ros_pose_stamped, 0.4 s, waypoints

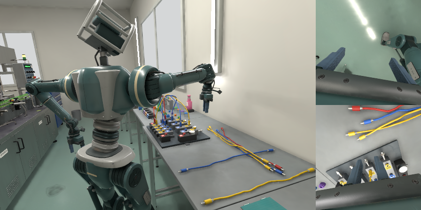R 590 -338 1010, -4 6 -100, -85 -53 0, 29. L 89 404 791, 0 -2 -100, 0 -100 2, 110. Base. Camera -575 -602 1332, 85 47 -22, 47 -88 -6
right_pose: {position: {x: 0.5905, y: -0.3384, z: 1.0101}, orientation: {x: -0.875, y: 0.482, z: 0.030, w: 0.017}}
right_gripper: {position: 0.0293}
left_pose: {position: {x: 0.0886, y: 0.4039, z: 0.7905}, orientation: {x: 1.000, y: 0.000, z: -0.001, w: 0.008}}
left_gripper: {position: 0.1100}
base: {forward: 0.0000, left: 0.0000, turn_left: 0.000}

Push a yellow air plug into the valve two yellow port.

right_pose: {position: {x: 0.5870, y: -0.3496, z: 0.9991}, orientation: {x: -0.740, y: 0.662, z: 0.089, w: 0.081}}
left_pose: {position: {x: 0.0885, y: 0.4038, z: 0.7906}, orientation: {x: 1.000, y: 0.000, z: -0.001, w: 0.008}}
base: {forward: 0.0001, left: 0.0000, turn_left: 0.000}
